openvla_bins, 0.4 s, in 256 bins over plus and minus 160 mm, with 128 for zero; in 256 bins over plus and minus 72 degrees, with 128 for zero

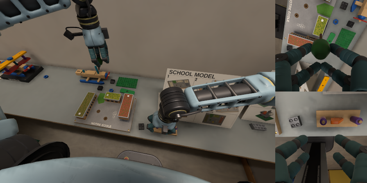R 99 162 446, 0 60 80, 98 14 -10, 45, tips 18 -30 131, 19 31 131, -19 30 131, -19 -31 131. L -150 -134 425, 1 59 81, -16 -79 59, 24, tips 19 19 131, 19 -21 131, -19 -7 127, -19 6 127. Base. Camera 589, 0 -59 -80

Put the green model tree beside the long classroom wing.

128 128 128 128 128 128 102 128 128 128 128 128 128 128 128 128 128 128 128 100 194 166 130 133 115 21 128 128 128 128 128 128 128 128 128 128 128 128 128 128 128
